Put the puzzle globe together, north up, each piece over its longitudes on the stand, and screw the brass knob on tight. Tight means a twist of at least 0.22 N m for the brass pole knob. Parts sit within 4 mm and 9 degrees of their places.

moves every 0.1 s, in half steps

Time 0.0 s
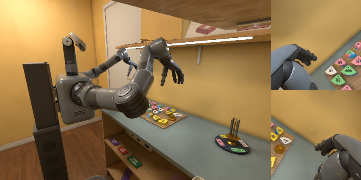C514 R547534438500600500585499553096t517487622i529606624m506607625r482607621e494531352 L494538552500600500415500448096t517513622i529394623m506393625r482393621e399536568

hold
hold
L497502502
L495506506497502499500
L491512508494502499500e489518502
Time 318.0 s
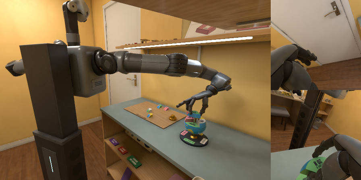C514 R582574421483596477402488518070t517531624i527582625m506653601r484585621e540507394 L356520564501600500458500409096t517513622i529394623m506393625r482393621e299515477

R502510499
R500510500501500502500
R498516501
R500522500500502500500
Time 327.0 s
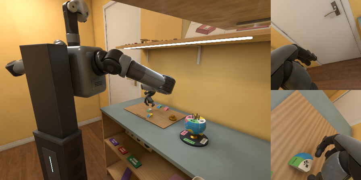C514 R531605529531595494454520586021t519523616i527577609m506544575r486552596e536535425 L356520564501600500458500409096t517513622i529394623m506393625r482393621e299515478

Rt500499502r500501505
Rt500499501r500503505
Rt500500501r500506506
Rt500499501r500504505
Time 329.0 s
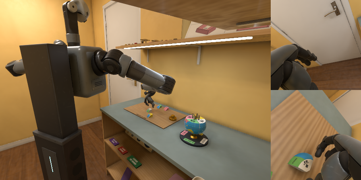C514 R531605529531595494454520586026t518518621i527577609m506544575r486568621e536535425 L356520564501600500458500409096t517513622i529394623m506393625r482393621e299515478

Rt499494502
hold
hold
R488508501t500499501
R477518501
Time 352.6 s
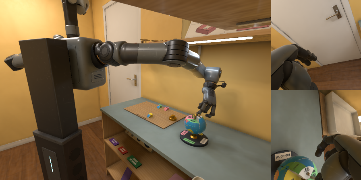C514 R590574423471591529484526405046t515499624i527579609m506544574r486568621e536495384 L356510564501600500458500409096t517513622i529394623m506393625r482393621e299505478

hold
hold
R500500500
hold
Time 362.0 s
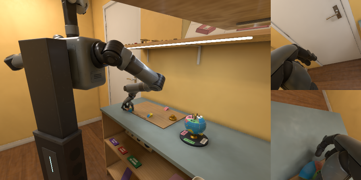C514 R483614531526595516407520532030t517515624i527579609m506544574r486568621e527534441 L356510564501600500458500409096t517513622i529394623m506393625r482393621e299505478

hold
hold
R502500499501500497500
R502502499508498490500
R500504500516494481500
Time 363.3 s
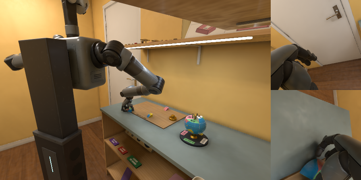C514 R484616532541586531410531531030t517515624i527579609m506544574r486568621e526538438 L356510564501600500458500409096t517513622i529394623m506393625r482393621e299505478

R502500499
hold
R500500500i500501500
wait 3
R502498499
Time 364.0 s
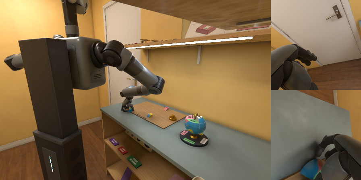C514 R484616532541586531410531531030t517515624i527579609m506544574r486568621e526538438 L356510564501600500458500409096t517513622i529394623m506393625r482393621e299505478

R504498499
R508498497
R508498497
R506498498
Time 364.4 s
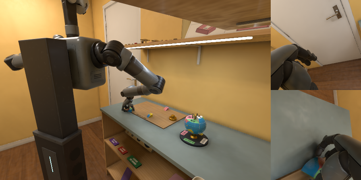C514 R485615531541586531410531531030t517515624i527580609m506544574r486568621e526537437 L356510564501600500458500409096t517513622i529394623m506393625r482393621e299505478

R502496499
hold
hold
hold
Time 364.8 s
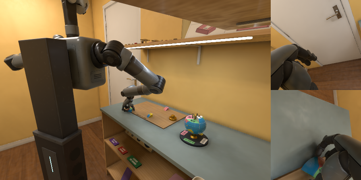C514 R485615531541586531410531531030t517515624i527580609m506544574r486568621e527537437 L356510564501600500458500409096t517513622i529394623m506393625r482393621e299505478

Rt498506500
Rt497504500
Rt497504500
Rt499503500
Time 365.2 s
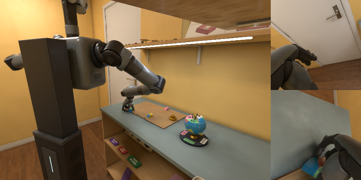C514 R485615531541586531410531531025t514520624i527580609m506544574r486568621e527537437 L356510564501600500458500409096t517513622i529394623m506393625r482393621e299505478

Rt500503500
Rt500503500
Rt500503500
Rt500503500
Rt501503500
Rt501503500
Rt501503500
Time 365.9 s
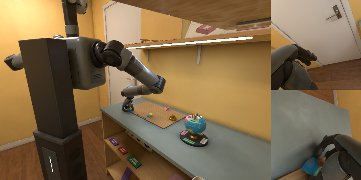C514 R485615531541586531410531531020t514525624i527580609m506544574r486568621e527537437 L356510564501600500458500409096t517513622i529394623m506393625r482393621e299505478

Rt501503500
Rt502504500
Rt501503500
hold
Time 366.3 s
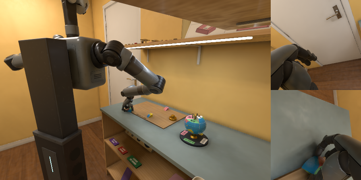C514 R485615531541586531410531531018t516527624i527580609m506544574r486568621e527537437 L356510564501600500458500409096t517513622i529394623m506393625r482393621e299505478

Rt499502500
Rt498503500
hold
hold
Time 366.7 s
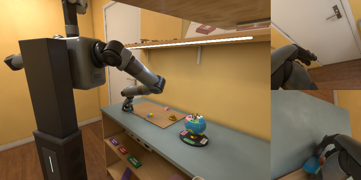C514 R485615531541586531410531531017t514528625i527581609m506544574r486568621e527537437 L356510564501600500458500409096t517513622i529394623m506393625r482393621e299505478

hold
hold
hold
R500492500
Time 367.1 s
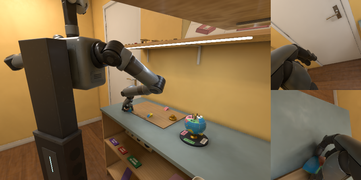C514 R485615531541586530410531531017t513528625i527581609m506544574r486568621e527537437 L356510564501600500458500409096t517513622i529394623m506393625r482393621e299505478

R500484500
R500482500
R502484499
hold
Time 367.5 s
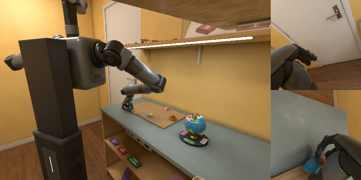C514 R485611531541586531410531531017t513528625i527581609m506544574r486568621e528536437 L356510564501600500458500409096t517513622i529394623m506393625r482393621e299505478

hold
hold
Rt504506500
hold
hold
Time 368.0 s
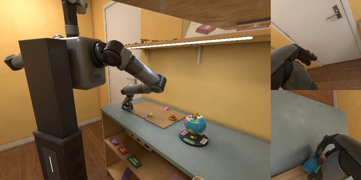C514 R485611531541586531410531531015t516530625i527581609m506544574r486568621e528536437 L356510564501600500458500409096t517513622i529394623m506393625r482393621e299505478

R500498500t502503499
Rt500503499
Rt498503499
R500500500
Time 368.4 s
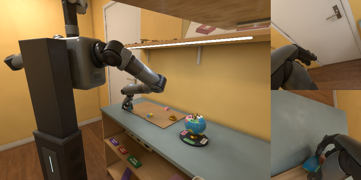C514 R485611531541586531410531531015t516531625i527582610m506544574r486568621e528536437 L356510564501600500458500409096t517513622i529394623m506393625r482393621e299505478

hold
hold
R504494502
R507488507
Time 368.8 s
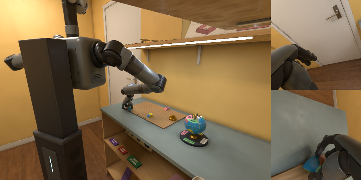C514 R486611531541586531410531531015t514531624i527582610m506544574r486568621e528535437 L356510564501600500458500409096t517513622i529394623m506393625r482393621e299505478

R512480511
R516474513
R515476511
R510484508
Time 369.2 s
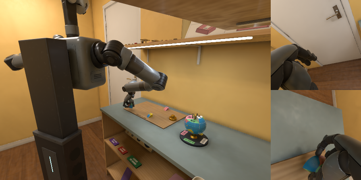C514 R489606534541586531410531531015t514531624i527582610m506544574r486568621e530532438 L356510564501600500458500409096t517513622i529394623m506393625r482393621e299505478

R504492502
hold
R500500500
hold
hold
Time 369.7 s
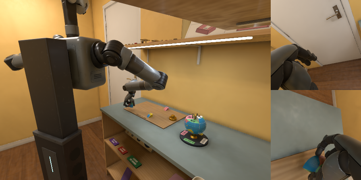C514 R489605535541586531410531531015t514531624i527582610m506544574r486568621e530532438 L356510564501600500458500409096t517513622i529394623m506393625r482393621e299505478

Re484528487
R498500501e467556474
Re455566470
R500498500e449566472
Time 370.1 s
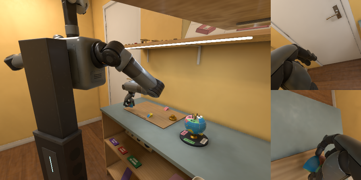C514 R489605535540586530410531531015t514531624i527582610m506544574r486568621e524541434 L356510564501600500458500409096t517513622i529394623m506393625r482393621e299505478

Re441564475
Re435560479
R501498502e428554484
Re422552488
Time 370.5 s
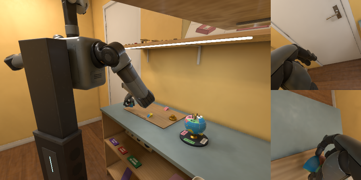C514 R489605535540586530410531531015t514531624i527582610m506544574r486568621e510555429 L356510564501600500458500409096t517513622i529394623m506393625r482393621e299505478

Re417546492
R500500500e420536497
Re451520500
hold
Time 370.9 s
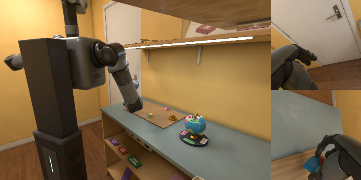C514 R489605535540586530410531531015t514531624i527582610m506544574r486568621e495562428 L356510564501600500458500409096t517513622i529394623m506393625r482393621e299505478

hold
R500500500502500499500
hold
R504498495
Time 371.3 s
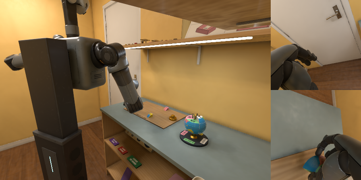C514 R489605534541586531410531532015t514531624i527582610m506544574r486568621e494562428 L356510564501600500458500409096t517513622i529394623m506393625r482393621e299505478

R511494485
R526488470498500501500
R542480449497498502500
R559472428497498502500
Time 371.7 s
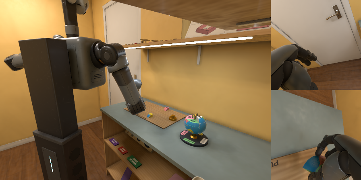C514 R496601526540587530410531530015t514531624i527582610m506544574r486568621e498562422 L356510564501600500458500409096t517513622i529394623m506393625r482393621e299505478

R572468411497498502500e525490424
R578464402497498502500e523484421
R580462401494498502500e525478420
R582462400494498502500e523474424
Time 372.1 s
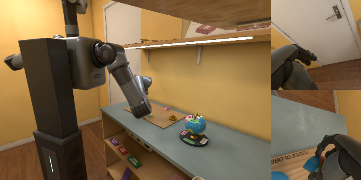C514 R514593505538588528409530528015t514531624i527582610m506544574r486568621e503558404 L356510564501600500458500409096t517513622i529394623m506393625r482393621e299505478

R583464402495498503500e518472427
R583464402495496503500e514470432
R582462400494498502500e510468437
R583462399494498502500e508468441
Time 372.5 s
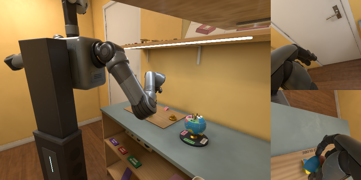C514 R532585483536590526408529525015t514531624i527582610m506544574r486568621e506552389 L356510564501600500458500409096t517513622i529394623m506393625r482393621e299505478

R583462402494498502500e506470449
R583462402494498502500e505470455
R584464401495498503500e507470461
R583468399495498503500e514458457
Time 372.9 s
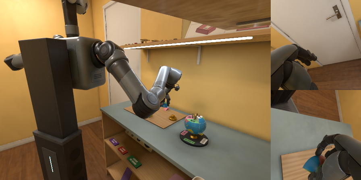C514 R550577461533591524407528522015t514531624i527582610m506544574r486568621e507545379 L356510564501600500458500409096t517513622i529394623m506393625r482393621e299505478

R583472399494498502500e521446454
R585476398494498502500e525432451
R585484398494498502500e522438461
R582492400496498501500e520438469
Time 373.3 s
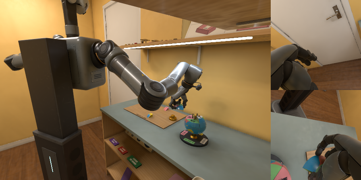C514 R568573438532592522406528519015t514531624i527582610m506544574r486568621e512532369 L356510564501600500458500409096t517513622i529394623m506393625r482393621e299505478

R576500409497498502500e520448479
R565504421496498501500e517468493
R546506444e510484500
R529506465497500499500
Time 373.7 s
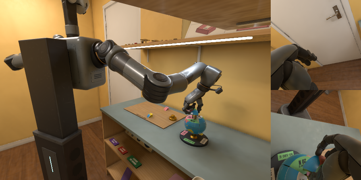C514 R581574423531593521405527518015t514531624i527582610m506544574r486568621e516524366 L356510564501600500458500409096t517513622i529394623m506393625r482393621e299505478

R513508484
R502506496
hold
hold
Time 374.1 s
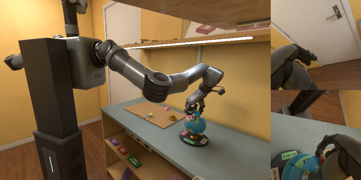C514 R582575422531593520405527518015t514531624i527582610m506544574r486568621e516524367 L356510564501600500458500409096t517513622i529394623m506393625r482393621e299505478

R498504501500502500500
R498510501500504500500
R498512501498504501500
R499512503498504501500
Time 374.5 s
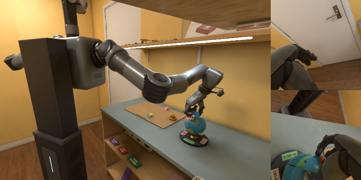C514 R582577422531593518406527520015t514531624i527582610m506544574r486568621e516525367 L356510564501600500458500409096t517513622i529394623m506393625r482393621e299505478

R499512503
R498512501
R499508498
R500506500t502502500
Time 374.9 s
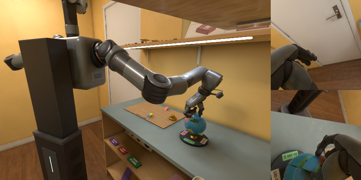C514 R581579422531593518406527520014t514532624i527581609m506544574r486568621e516525367 L356510564501600500458500409096t517513622i529394623m506393625r482393621e299505478

Rt503502500
Rt503502500
hold
Rt500502500
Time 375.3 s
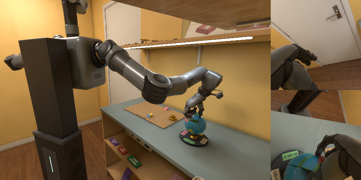C514 R582579422531593518406527520014t517531625i527581609m506544574r486568621e516526367 L356510564501600500458500409096t517513622i529394623m506393625r482393621e299505478

Rt501497500i500499500
Rt503494501i500500501
Ri500501500
Rt501494501i500500499
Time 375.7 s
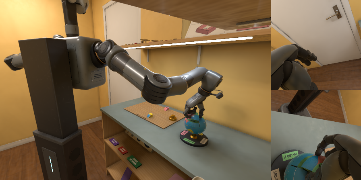C514 R581579422531593518406527520020t520526626i527582610m506544574r486568621e516526367 L356510564501600500458500409096t517513622i529394623m506393625r482393621e299505478

Rt499496500
Rt498497500i500499500
Rt498497500
Rt499497500
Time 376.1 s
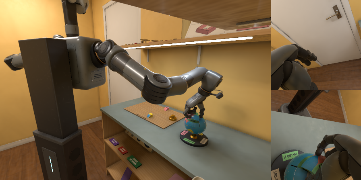C514 R581579422531593518406527520024t518522626i527582609m506544574r486568621e516526367 L356510564501600500458500409096t517513622i529394623m506393625r482393621e299505478

Rt499497500
Rt500497500
Rt500497500
hold
Rt499497499
hold
R500504500t499497499
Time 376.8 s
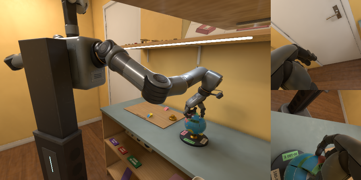C514 R581579422531593518406527520029t517517625i527582609m506544574r486568621e516526367 L356510564501600500458500409096t517513622i529394623m506393625r482393621e299505478

R500508500t499495500
R496508501t499494500
R489504502
R489502502
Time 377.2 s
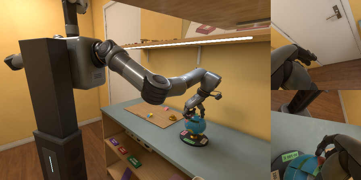C514 R580581422531593518406527520035t516511625i527581609m506544574r486568621e515526367 L356510564501600500458500409096t517513622i529394623m506393625r482393621e299505478

R492500503t500500499
R494500502t500501499
Rt501502499
Rt501503500
Rt501503500
hold
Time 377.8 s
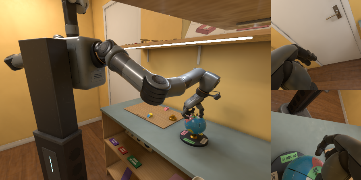C514 R579581423531593518406527520032t517514624i527581609m506544574r486568621e514526366 L356510564501600500458500409096t517513622i529394623m506393625r482393621e299505478

R500490500
R499480503
R500470517500504500500
R499464537500508500500
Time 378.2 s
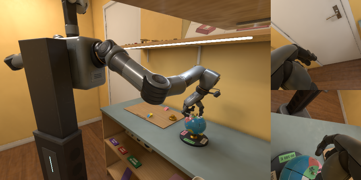C514 R579577424531593518406527522031t517515624i527581609m506544574r486568621e515526367 L356510564501600500458500409096t517513622i529394623m506393625r482393621e299505478

R496468568501514502500
R493478595501520502500
R491492618501526502500
R490504631501528502500
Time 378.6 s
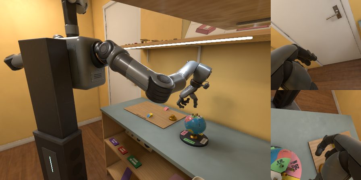C514 R578572444532594513410526535031t517515624i527581609m506544574r486568621e521527374 L356510564501600500458500409096t517513622i529394623m506393625r482393621e299505478

R491516632501528502500
R492528629501528502500
R491540628503528501500
R490548626504528502500
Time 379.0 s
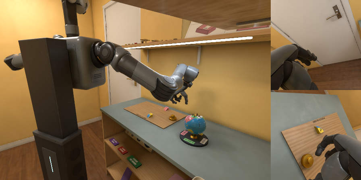C514 R576578472533594506419525554031t517515624i527581609m506544574r486568621e527531390 L356510564501600500458500409096t517513622i529394623m506393625r482393621e299505478

R490552626504528502500
R491554625503526501500
R493554627503526501500
R491554628503528501500
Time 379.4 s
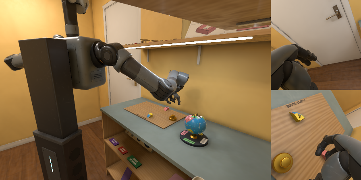C514 R574589500532595501432522570031t517515624i527581609m506544574r486568621e529538411 L356510564501600500458500409096t517513622i529394623m506393625r482393621e299505478

R490554626504528499500
R490552623504526499500
R491546611502522499500
R493540595502520499500
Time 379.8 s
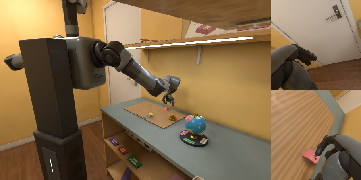C514 R572600526530595495447521582031t517515624i527581609m506544574r486568621e525539436 L356510564501600500458500409096t517513622i529394623m506393625r482393621e299505478

R495530567503514498500
R496520539502508499500
R499510516502504499500
R499504503
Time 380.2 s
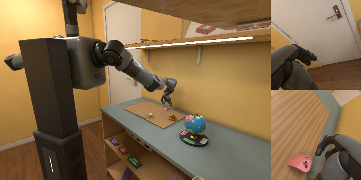C514 R571604536531595494453521586031t517515624i527581609m506544574r486568621e522537448 L356510564501600500458500409096t517513622i529394623m506393625r482393621e299505478

hold
hold
Rt500502500
hold
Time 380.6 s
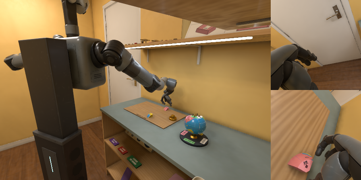C514 R571604536531595494454520586031t517515624i527581609m506544574r486568621e521537447 L356510564501600500458500409096t517513622i529394623m506393625r482393621e299505478

R500500500
hold
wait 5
R489510498
R477520499
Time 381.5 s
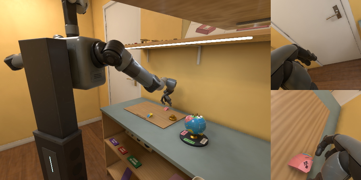C514 R570605536531595494454520586029t517517624i527581609m506544574r486568621e521538447 L356510564501600500458500409096t517513622i529394623m506393625r482393621e299505478

R477530499
R484534499
R490534500
R493528500
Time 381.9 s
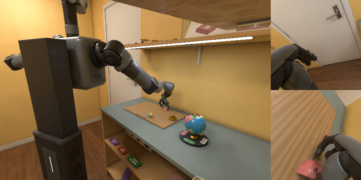C514 R566612536531595494453520586029t517517624i527581609m506544574r486568621e519540447 L356510564501600500458500409096t517513622i529394623m506393625r482393621e299505478

R490514500500496500500
R486504500500488500500
R483500497500472500500
R484498494500460500500
